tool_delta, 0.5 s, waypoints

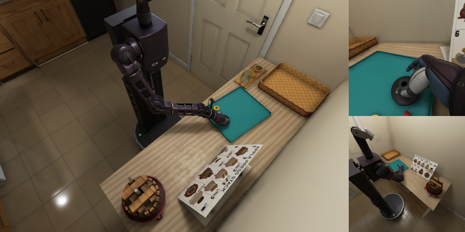R 302 1007 621, 54 68 49, 66 0 -75, 33, tips 13 8 104, 13 70 106, 6 36 62, -8 34 56, -18 33 50. Base. Camera 1066, -2 85 53, 100 2 0

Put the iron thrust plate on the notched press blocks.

R477500525500498500499t500500500i500500500m500500500r500500500l500500500 B500500500
